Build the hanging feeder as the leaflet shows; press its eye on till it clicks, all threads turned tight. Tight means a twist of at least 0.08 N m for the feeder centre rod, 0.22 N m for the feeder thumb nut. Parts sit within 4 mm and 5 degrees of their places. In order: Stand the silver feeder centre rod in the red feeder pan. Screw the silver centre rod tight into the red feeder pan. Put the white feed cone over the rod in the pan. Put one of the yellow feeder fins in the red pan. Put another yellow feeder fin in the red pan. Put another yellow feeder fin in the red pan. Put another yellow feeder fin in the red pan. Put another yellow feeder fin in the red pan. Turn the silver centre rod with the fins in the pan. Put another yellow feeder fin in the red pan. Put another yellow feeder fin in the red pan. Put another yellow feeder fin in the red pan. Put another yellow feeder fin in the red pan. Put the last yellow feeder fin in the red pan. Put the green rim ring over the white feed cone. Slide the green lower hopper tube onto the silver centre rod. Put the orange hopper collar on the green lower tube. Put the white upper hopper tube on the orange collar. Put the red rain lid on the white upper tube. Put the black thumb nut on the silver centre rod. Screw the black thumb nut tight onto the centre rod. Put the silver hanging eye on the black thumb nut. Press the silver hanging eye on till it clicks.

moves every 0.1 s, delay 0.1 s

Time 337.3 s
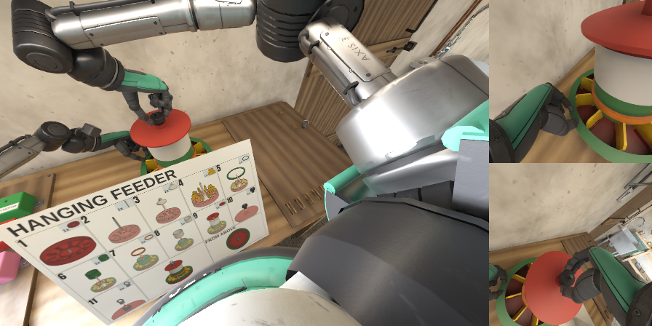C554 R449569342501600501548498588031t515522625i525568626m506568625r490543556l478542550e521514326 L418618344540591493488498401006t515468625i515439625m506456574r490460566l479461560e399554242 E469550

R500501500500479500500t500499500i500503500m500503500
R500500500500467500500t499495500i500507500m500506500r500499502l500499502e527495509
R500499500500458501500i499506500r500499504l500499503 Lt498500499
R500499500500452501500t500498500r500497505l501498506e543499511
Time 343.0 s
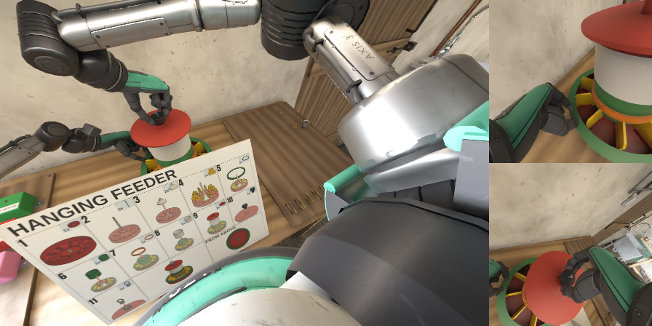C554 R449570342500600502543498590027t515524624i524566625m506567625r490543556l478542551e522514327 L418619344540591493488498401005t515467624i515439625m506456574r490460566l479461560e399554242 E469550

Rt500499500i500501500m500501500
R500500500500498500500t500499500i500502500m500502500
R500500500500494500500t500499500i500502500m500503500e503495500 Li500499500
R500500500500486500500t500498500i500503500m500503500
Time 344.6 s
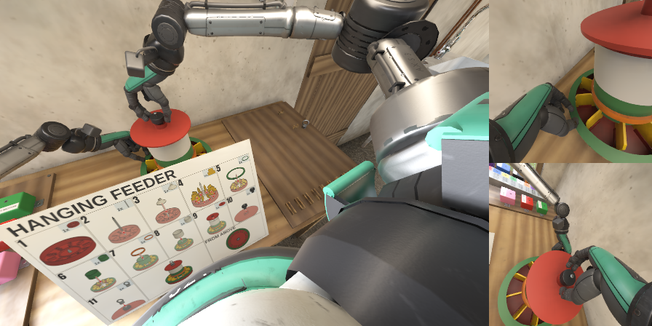C554 R449570342500600501400500501042t516518625i524575626m507576625r490541565l478539560e556524335 L418619344540591493488498401005t515468624i515439625m506456574r490460566l479461560e399554242 E469550

R500500500499451500500
R500501500499450500500 Lt501501501
R500500500500449500500
R500500499500451500500
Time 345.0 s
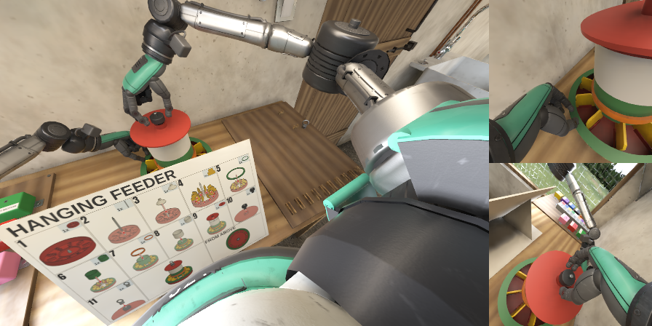C554 R449570341500600500427500432042t516518625i524575626m507576625r490540566l478539560e542533335 L418619344540591493488498401006t515468625i515439625m506456575r490460566l479461560e399554242 E469550

R500500499500456499500e452496490
R500500500500465499500
R500499500501475499500 Lt499500500
R501500500501487499500
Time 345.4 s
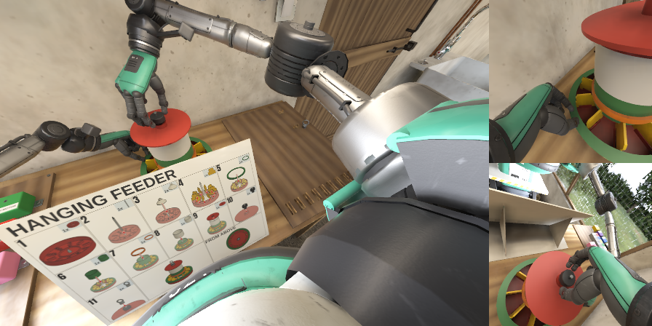C554 R449569341500600499472499404042t516518625i524575626m507576625r490540566l478539560e525532331 L418618344540591493488498401005t516468625i515438625m506456575r490460566l479461560e399554242 E469550

hold
hold
R500500501500500500500 Lt499501499
hold
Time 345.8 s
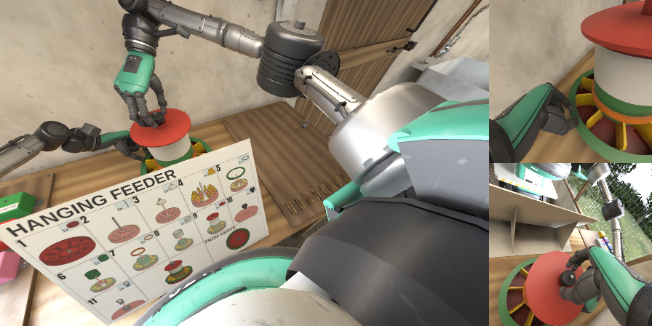C554 R449569341501600500476500403042t516518625i524575626m507576625r490540566l478539560e523532330 L418618344540591493488498401006t515468625i515438625m506456575r490460566l479461560e399554242 E469550

hold
R500499500500501500500t499504500i500496500m500497500
R500499500500502501500t499506500i500494500m500495500 Lt500499500
Ri500494500e505497501 Li500500501
R501500500500501500500t500505500i500494500m500495500
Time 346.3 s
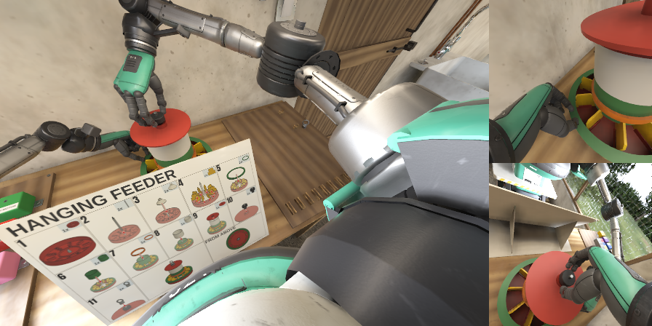C554 R449569341500600499474499403034t515522625i524571626m507572625r490540566l478539560e525531330 L418618344540591493488498401006t515468624i515438625m506456575r490460566l479461560e399554242 E469550

R500500500500502500500t501500500i500494500m500495500
R500500499500503500500i500499499m500495500
R500500500500510500500t501507499i500497499m500499500
R500500501500520500500t502517496i499494498m499497498r500501498l501501498 Li499499499
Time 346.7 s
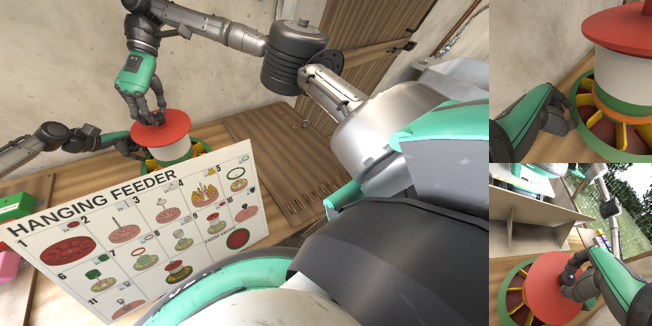C554 R449569341500600500470500405031t514521625i524567625m507568626r490540566l478539560e527532332 L418618344540591493488498401005t515467624i516439626m506456574r490460566l479461560e399554242 E469550

R500500501500532500500t502524494i499490498m499493497r500500497
R500500500500541500500t503523493i498489497m499491496r500500497l501501497e543498510
R499500499500546501500i498488497m500490497r500500497
R499500499500549501500r500500497l501500498
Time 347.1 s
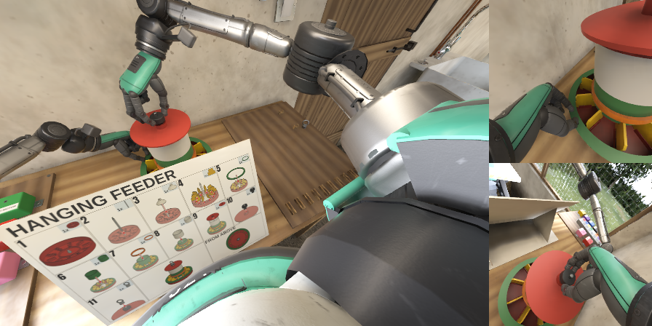C554 R449570341500600500426500432027t514525624i524568625m506568625r490540563l479540557e544531335 L418618344540591493488498401005t515467624i515439625m506456575r490460566l479461560e398554242 E469550

R499500500500548501500m500491497r500500497l500500498e536484500
R499500500500546500500i498488497r500500497l500500498
R499500500500545500500
R499500500500545501500r500501497l500501498
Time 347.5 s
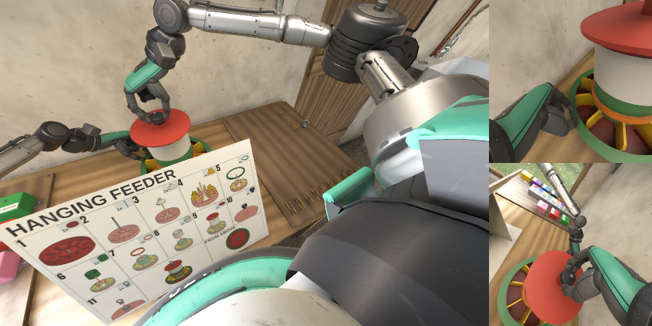C554 R449570342500600501400500497027t514525624i524567625m506568625r490540559l479540555e556523335 L418618344540591493488498401005t515467624i515438625m506456575r490460566l479461560e398554242 E469550

R499500500500546501500e497477496
R499500501500547500500
R499500501500548500500r499501499l500501498
R500500501500550500500e468486496 Li500500501
